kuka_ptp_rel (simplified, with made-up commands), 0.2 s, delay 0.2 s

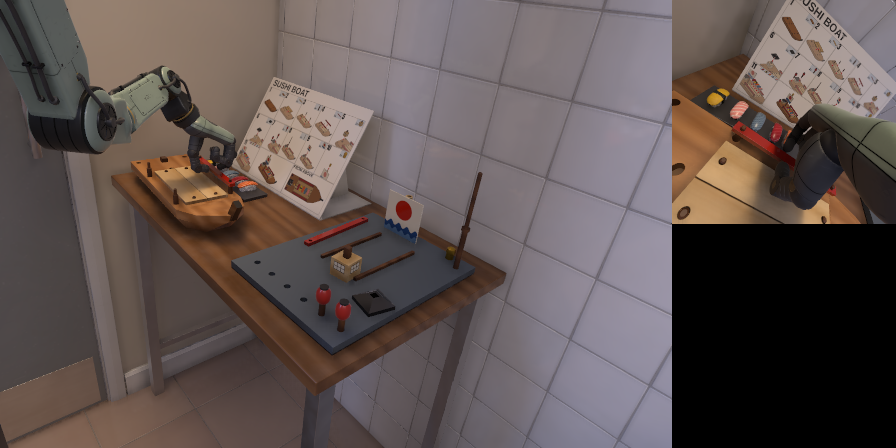R joints -66 16 78 -31 -71 56, 398 495 909, 2 0 -100, 97 25 2, 10, tips 22 35 128, 24 75 131, 8 53 77, -13 51 69. Torso joints 820. Base. Camera 230 -644 1372, 38 80 -46, 92 -37 10

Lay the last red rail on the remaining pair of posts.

PTP_REL {A1 -0.01, A2 -0.04, A3 0.94, A4 0.15, A5 -0.76, A6 -0.47}
GRIP(9.3)
SET_middle({middle_x 0.0, middle_y -0.7, middle_z 3.5})
SET_ring({ring_x 0.0, ring_y -1.5, ring_z 3.8})
